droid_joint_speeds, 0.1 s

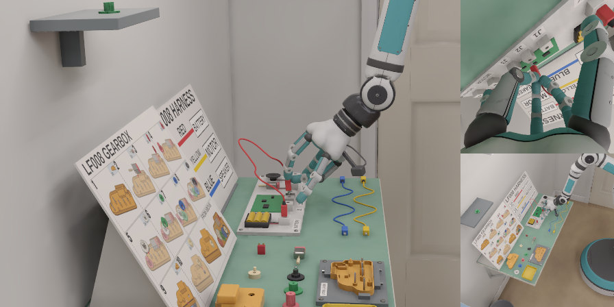R joints 5 56 110 16 -31 -5, 681 -92 71, 68 -21 -71, 67 -21 71, 4, tips 0 -7 144, 96 -31 141, 8 7 146, -8 8 145, -97 -31 141. Torso joints 778. Camera 1033 1455 521, -14 -96 -24, -99 15 -4

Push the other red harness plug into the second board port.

[0.00, 0.06, -0.04, -0.01, -0.02, 0.01, 1.00, 0.000, 0.000, 0.000, 0.000, 0.000, 0.000, 0.000, 0.000, 0.000, 0.000, 0.000, 0.000, 0.000, 0.000, 0.000, 0.000]
